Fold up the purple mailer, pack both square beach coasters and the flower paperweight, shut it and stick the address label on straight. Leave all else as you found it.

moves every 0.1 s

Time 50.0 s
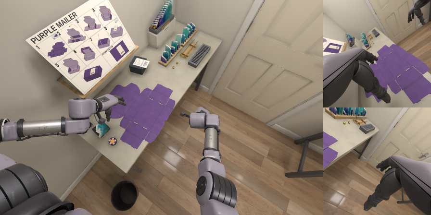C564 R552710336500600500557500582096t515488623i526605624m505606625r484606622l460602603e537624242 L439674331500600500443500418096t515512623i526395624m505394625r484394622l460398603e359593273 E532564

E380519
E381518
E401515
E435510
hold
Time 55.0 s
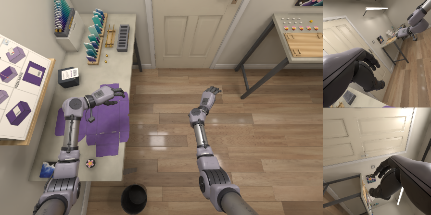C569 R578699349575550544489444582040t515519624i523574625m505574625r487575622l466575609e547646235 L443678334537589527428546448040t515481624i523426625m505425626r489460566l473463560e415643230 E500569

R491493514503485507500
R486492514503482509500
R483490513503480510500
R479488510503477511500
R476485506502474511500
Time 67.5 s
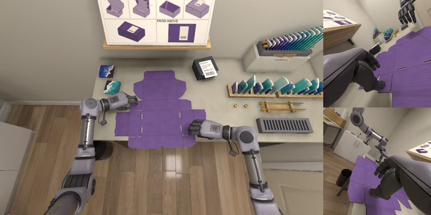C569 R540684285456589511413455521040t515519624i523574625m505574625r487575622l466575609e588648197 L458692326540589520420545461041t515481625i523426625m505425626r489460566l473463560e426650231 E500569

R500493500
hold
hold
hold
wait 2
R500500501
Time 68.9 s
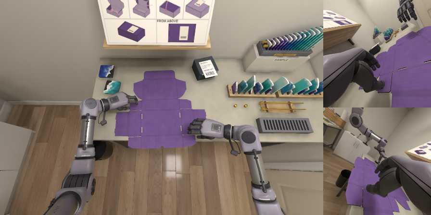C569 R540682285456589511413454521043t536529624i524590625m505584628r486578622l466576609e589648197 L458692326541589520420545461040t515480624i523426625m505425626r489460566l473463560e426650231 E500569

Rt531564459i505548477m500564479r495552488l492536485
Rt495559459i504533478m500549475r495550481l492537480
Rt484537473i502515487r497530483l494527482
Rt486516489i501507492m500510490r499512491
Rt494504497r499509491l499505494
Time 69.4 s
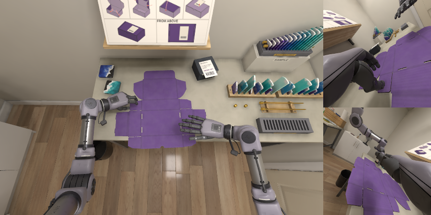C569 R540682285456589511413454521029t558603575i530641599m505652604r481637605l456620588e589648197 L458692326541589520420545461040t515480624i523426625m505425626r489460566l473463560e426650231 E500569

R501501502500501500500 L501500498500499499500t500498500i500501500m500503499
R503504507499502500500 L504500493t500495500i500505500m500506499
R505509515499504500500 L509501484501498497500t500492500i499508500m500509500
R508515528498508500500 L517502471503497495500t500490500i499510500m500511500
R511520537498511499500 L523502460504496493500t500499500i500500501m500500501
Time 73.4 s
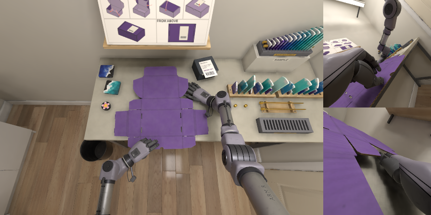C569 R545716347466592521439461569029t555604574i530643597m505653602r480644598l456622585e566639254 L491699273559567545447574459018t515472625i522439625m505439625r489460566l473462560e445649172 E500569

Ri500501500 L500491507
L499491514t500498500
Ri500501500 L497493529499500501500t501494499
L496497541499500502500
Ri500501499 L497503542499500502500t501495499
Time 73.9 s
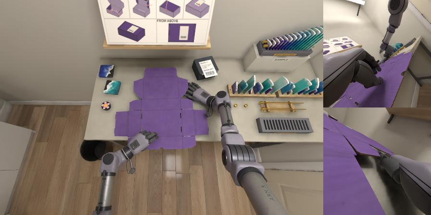C569 R545716347466592521439461569030t555604574i530644597m505653602r480644598l456622585e566639254 L490696284559568544446573459016t514470625i522439625m505439625r489460566l473462560e446651180 E500569

Ri500500499 L498509534499499502500
Ri500500499 L498514519
L499517507
Ri500500499 L499515501
Ri500500499 L500511499t499509502
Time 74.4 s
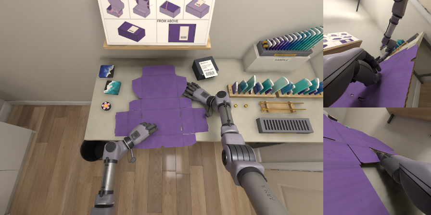C569 R545717347466592521439461569029t555604574i530643597m505653602r480644598l456622585e566639255 L489701293557569544445572458002t516456621i522439625m505439625r489460566l473462560e445654190 E500569

Ri500500501 L502508499t498514503
Ri500501499 Lt498519505
L503506500t498522506
Lt498525506
Ri500501499 Lt497527506
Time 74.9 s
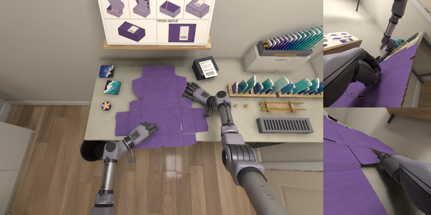C569 R548716346466592521438461569029t555604574i530642598m505653602r480644598l456622585e570638254 L492701293557569544445572458001t517455620i522439625m505439625r489460566l473462560e449653189 E500569

Lt497529506
R501497501500499500500 Lt496531506
R501492501500497500500i500502498 Lt496533506
R502485501501495499500i500503497 Lt496535505
R504475501502490498500 Lt496536505
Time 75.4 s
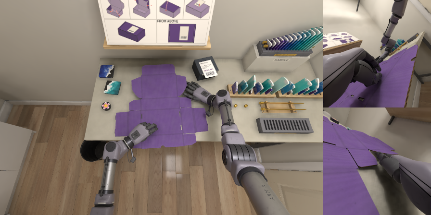C569 R545714347466592520436462566029t555604574i530642598m505653602r480644598l456622585e566639254 L489701294557569544445572458004t517458622i522439625m505439625r489460566l473462560e445654191 E500569

R506467500502486498500i500503497 Lt495538504
R508463498502484497500 Lt495539504
R509464494503482497500i500503496 Lt495539504
R508467489503481498500 Lt494540504
R507470486503482498500i500502497 Lt494541503
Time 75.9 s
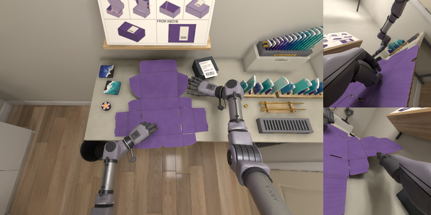C569 R549697345466593514418463543029t555604574i530642598m505653602r480644598l456622585e571638254 L489701294558569544446573458006t517460622i522439625m505439625r489460566l473462560e445654190 E500569

R506473482502482498500i500503496 L501511497t494541503
R505477479501481499500
R504482477500481500500 Lt494541502
R503487474500481500500i501505493
R502494469499483499500
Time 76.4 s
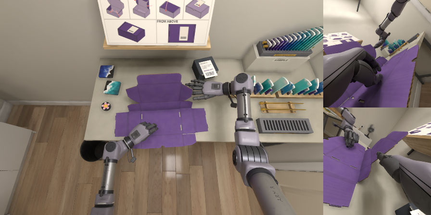C569 R551685334465594506407465513029t555604574i530642599m505653602r480644598l456622585e575638253 L489700294558569544446573458008t517462623i522439625m505439625r489460566l473462560e445654190 E500569

R502500465499485499500i501505493
R502507460499490500500i501504493 Lt493539502
R502513457499494500500i501504493
R502519457i500504493
R501520464i500503494
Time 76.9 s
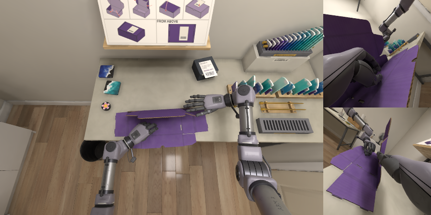C569 R552689314467594499406467499030t555604574i530644596m505653602r480644598l456622585e579645239 L489700294558569544446573458008t516462622i522439625m505439625r489460566l473462560e445654190 E500569

R501517474500499501500i501504492
R500510486i501504492
R500501498i501504492
R499493510i500503492
R498485522i501504492
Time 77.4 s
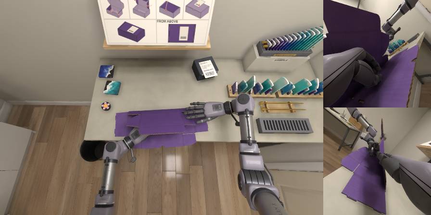C569 R552693309466594499406466498032t555604574i531649590m505653602r480644598l456622585e580646235 L489701294558569544446573458008t516462622i522439625m505439625r489460566l473462560e445654190 E500569

R498481531i500502493
R498482537500501500500i500499499
R497487538500503500500i499495505
R497492537500508500500i500498504 Lt493539502
R498498532501512500500i500498504
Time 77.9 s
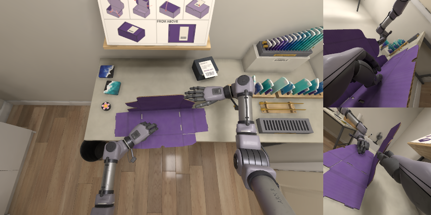C569 R551685328465594500406465503031t555604574i531647588m505653602r480644598l456622585e576639252 L489700294558569544446573458008t517462622i522439625m505439625r489460566l473462560e445654190 E500569

R500505528501515500500i500499503
R503509524501516501500
R513510519501512501500i500498504 Lt493539503
R524509513501508501500i500498505
R531507504501505501500i500497505
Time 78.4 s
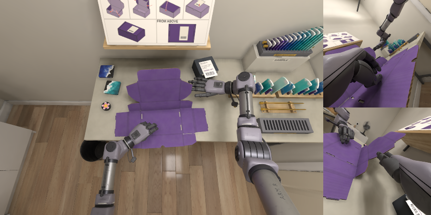C569 R556688340465593509410463523031t555604574i531646593m505653602r480644598l456622585e577634257 L489700294558569544446573458008t516462623i522439625m505439625r489460566l473462560e445654190 E500569

R531507491501504502500
R526507476501506503500
R520507464501508503500
R514507457501509503500
R511506459501508503500
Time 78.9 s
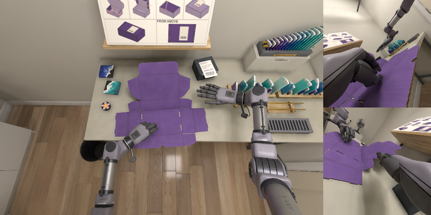C569 R568691328462591515415459533029t555604574i530643597m505653602r480644598l456622585e589640240 L489700294558569544446573458008t516462623i522439625m505439625r489460566l473462560e445654190 E500569

R507505469501506503500
R504503482501504502500
R502501492
hold
hold
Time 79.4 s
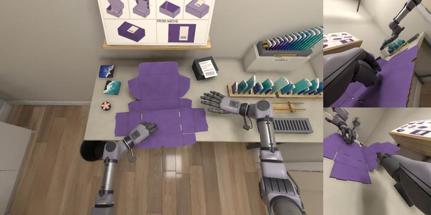C569 R570692320461590519418457538029t555604574i530643597m505653602r480644598l456622585e595642227 L489700294558569544446573458007t516462623i522439625m505439625r489460566l473462560e445654190 E500569

hold
hold
hold
R499501498
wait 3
Rt501500500i500500501
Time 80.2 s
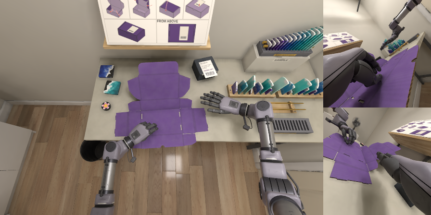C569 R570693319461590518418457538029t555604574i530643597m505653602r480644598l456622585e595642227 L489700294558569544446573458007t516462623i522439625m505439625r489460566l473462560e445654190 E500569

Rt514488507i499494508m500497504r500497503l500500501
Rt523462524i498484516m500484514r503473518l502490509
Rt509432542i496469524m500472520r507422515l510453519
Rt471412544i496469520m500461518r508402478l516422497
Rt441418527m500471511r506428451l514430469
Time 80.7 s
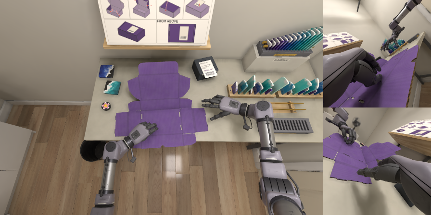C569 R570693319461590518418457538073t559526621i527612622m505618623r488552601l469558597e595642227 L489700294558569544446573458007t516462623i522439625m505439625r489460566l473462560e445654190 E500569

Rt452449510m500481504r502471454l507462457
Rt470474498i500497501 Lt494540502
Rt488490498r500499494
R500500498500500501500t494501500i499494502m500497500l500500497
R498499494t497508501i499491502m500494500 L500509497
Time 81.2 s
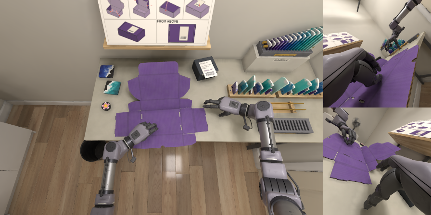C569 R570692319460590518419456538096t516490624i526603625m505605625r489540567l473538560e595642227 L489700294558569544446573458008t516462623i522439625m505439625r489460566l473462560e445654190 E500569

R497499489500501502500t499510501i499488501m500491500 L500504497
R495499485501502502500t500511500i499489500m500489500 L499497497
R493499481501502503500t500510500i499491499m500489500 L498491497499501501500
R490498476501502504500t500510500i499491500m500489500 L498490498499503503500t494531500
R490497473501503504500t500510500i499490500m500489500 L499490502499506504500t496523499
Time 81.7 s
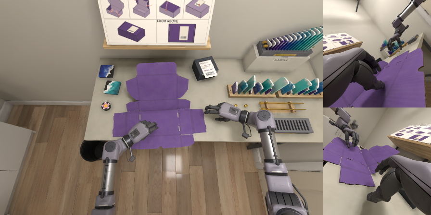C569 R567691310457588521422452540065t515507625i524586626m505589625r489540566l473538559e598643217 L489695294557570542443571459031t512486626i522439625m505439625r489460566l473462560e447654189 E500569

R490496470501503505500t500511500i499490500m500489500 L502494507498510506500t498514499
R489496470501503506500t500503500i500496500m500494500 L502498512497513508500t499504500
R489497470501503506500t500502500i500496500m500495500 L502500515497516510500t500496500
R489497470501503505500t500502500m500496500 L502500516496517510500t501489500
R489497470501502504500 L503500516496517510500t503481500
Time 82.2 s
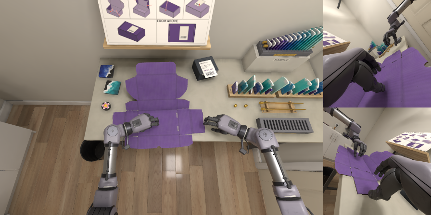C569 R561689294451583525429444543048t515514625i523578626m505578625r489540566l473538559e604639199 L490694300554581523424559472032t512486626i522439625m505439625r489460566l473462560e448655204 E500569

R488497469501502504500t500504499i500497499r500501499 L503499516496517510500t504480499
R488498470501502504500t500501500i500501500 L504500515496516510500t503484498
R488499470501502504500i500501500 L503502515497516510500
R488499471501502504500i500501500 L503506512497513508500
R487500470501502504500r500500501 L502511510498510506500
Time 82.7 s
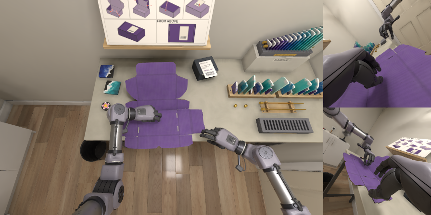C569 R554687279446579529435439545046t515516625i523577625m505577625r489540566l473538559e608633184 L492696307544589505411545492013t515468624i522439625m505439625r489460566l473462560e452653225 E500569

R486502470501502504500 L501518505499506504500
R485504470501502505500 L500520502
R484505471501503505500 L500515500
R484506472501503505500 L501512497t499505502
R485507472501503506500 L503510494t498509503
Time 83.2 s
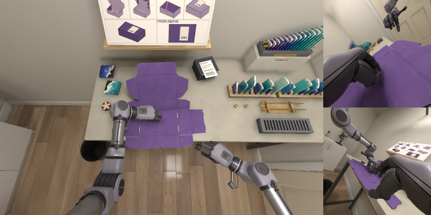C569 R549689263441574534442433546046t515516625i523577625m505577625r489540566l473538559e610629172 L495701307542591503409542495003t517457621i522439625m505439625r489460566l473462560e456650230 E500569

R484509473501504507500 L504509491t498513504
R482510476502504507500 L505508485t498516505
R480512480502504506500 L507508479t499518506
R480513483501504506500 L506509476t500520506
R478515486501504507500 L505509475498500500500t502522506
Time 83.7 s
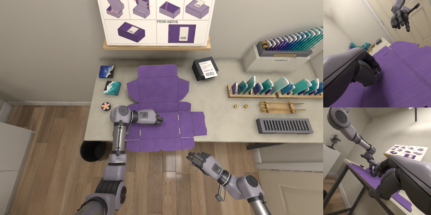C569 R535695254436565541455425548046t515516625i523577625m505577625r489540566l473538559e593633162 L493701302542591504410542496003t512458622i522439625m505439625r489460566l473462560e454652225 E500569

R477515490501503507500 L505510474t504524505
R477515493501503506500 L505510474t505525505
R479513494501503505500 L505510473t506527505
R484511495501503504500 L504511475t507527505
R488509496500502503500 L503511479t508528505
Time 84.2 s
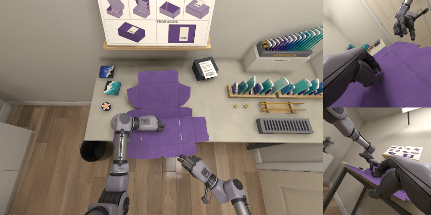C569 R524701253433558547465420549046t515516625i523577625m505577625r489540566l473538559e577640161 L495701294542590504410543495006t512461623i522439625m505439625r489460566l473462560e457654216 E500569

R492506496500501502500 L502512483t508529505
R496503497 Lt508530504
Lt508531504
Lt509532503
Lt509533503
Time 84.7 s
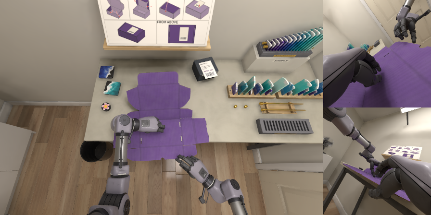C569 R523703253432557547466419549046t515516625i523577625m505577625r489540566l473538559e574641161 L495700293542590504410543496009t514463623i522439625m505439625r489460566l473462560e458654214 E500569

Lt509533503
Lt508533503
R500501494
R500501493 Lt508533503
R500501493 Lt508534503
hold
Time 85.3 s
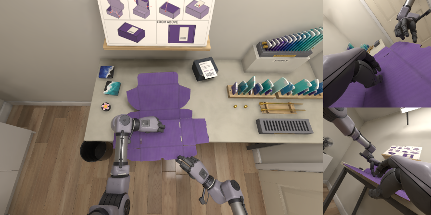C569 R523703252432557547466419549046t515516625i523577625m505577625r489540566l473538559e574641161 L496700293543590504410543496010t516464623i522439625m505439625r489460566l473462560e458654214 E500569

hold
R497500499 Lt507534503
R494501504
R488501511
R484500516
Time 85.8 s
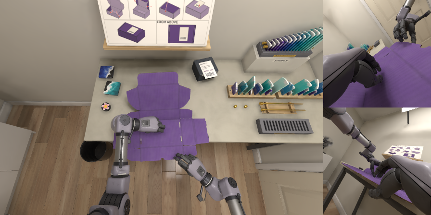C569 R520703256432557547466419549046t515516625i523577625m505577625r489540566l473538559e572642163 L496700293543590504410543496010t516464623i522439625m505439625r489460566l473462560e458654214 E500569

R482498518
R484495516
R489488510
R494480504
R497474504
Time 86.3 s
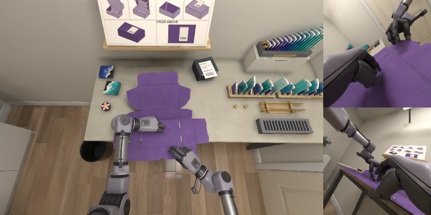C569 R514697263433557547466420549050t515512625i523577625m505577625r489540566l473538559e564645165 L496700293543590504410543496010t516465623i522439625m505439625r489460566l473462560e458654214 E500569

R497472508500498500500t499504500
R497474514498496499500t499507499
R496478520497493497500t499508499 Lt506534503
R495483527496491494500t499510499
R494489531494489492500t499512499
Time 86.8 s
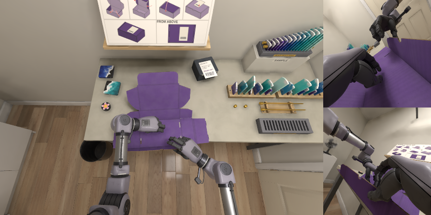C569 R512686273431563536456424548051t516511624i523577625m505577625r489540566l473538559e561647168 L496700293543590504410543496011t516465623i522439625m505439625r489460566l473462560e458654214 E500569

R493497530494489491500t499513499 L498514489
R493503529494490491500t498513499
R495507523495492492500t498513499
R496508517497495493500t497510499
R497507509498497495500t496506499
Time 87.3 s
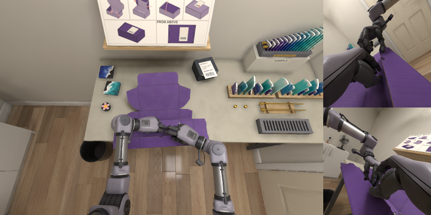C569 R510689285437575521440436548040t518522624i523577625m505577625r489540566l473538559e554653185 L496700293543590504410543496011t516465623i522439625m505439625r489460566l473462560e458654214 E500569

R498506503t495502500 Lt506533503
Rt495501500
R498503500t494499501
R498503500t493497501
Rt492496501
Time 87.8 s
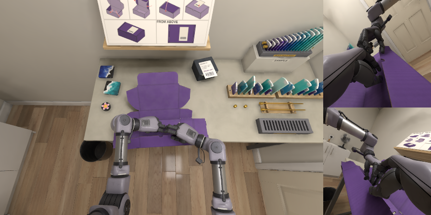C569 R510689286438576519439438548039t518523624i523577625m505577625r489540566l473538559e553654187 L496700293543590504410543496011t515465624i522439625m505439625r489460566l473462560e458654214 E500569

Rt492495500
Rt491494500
R499501496502501501500t491493500
R500499491503502503500t490492500
R503495482504504506500t490491500
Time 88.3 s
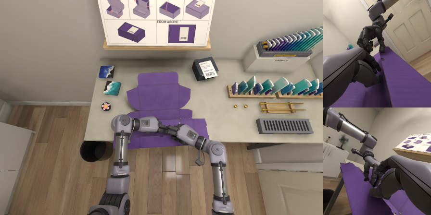C569 R510688284436574522442435548042t513520624i523577625m505577625r489540566l473538559e553653185 L496700293543590504410543496010t516464624i522439625m505439625r489460566l473462560e458654214 E500569

R506494473506506508500
R506497467506509509500t496493500 Lt506535502
R505501464506510510500t499495500
R506505465506509509500t501497500
R510508468505505506500t504501500
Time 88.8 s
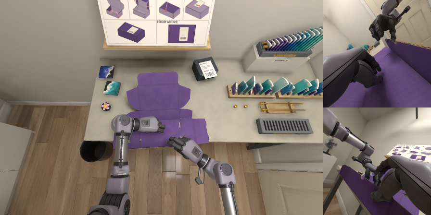C569 R513686270431561540459422548051t509511624i523577625m505577625r489540566l473538559e562647168 L496700293543590504410543496011t516465623i522439625m505439625r489460566l473462560e458654214 E500569

R515507473502499503500t506504500
R518504479499493500500
R515502486499491499500t503503500
R510501490499493499500 Lt505534502
R504500494t501501500
